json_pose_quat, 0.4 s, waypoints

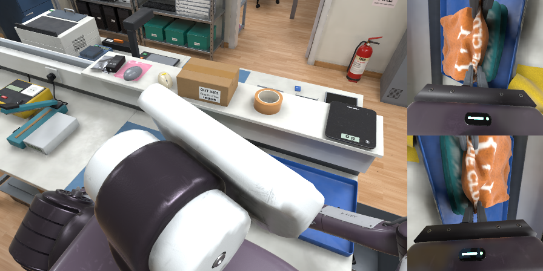R 585 -63 79, 63 13 -76, 77 2 64, 7. L 582 59 79, 62 -26 -74, -76 -1 -64, 7. Base. Camera -6 -54 975, 63 29 -72, 41 -91 -1
{"right": {"position": [0.585, -0.063, 0.079], "rotation": [0.198, 0.641, 0.685, 0.282], "gripper": 0.007}, "left": {"position": [0.582, 0.059, 0.079], "rotation": [0.151, -0.628, 0.689, -0.330], "gripper": 0.007}, "base": [0.000, 0.000, 0.000]}

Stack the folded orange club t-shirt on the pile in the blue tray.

{"right": {"position": [0.577, -0.063, 0.074], "rotation": [0.197, 0.642, 0.685, 0.282], "gripper": 0.004}, "left": {"position": [0.574, 0.059, 0.074], "rotation": [0.155, -0.625, 0.688, -0.335], "gripper": 0.005}}
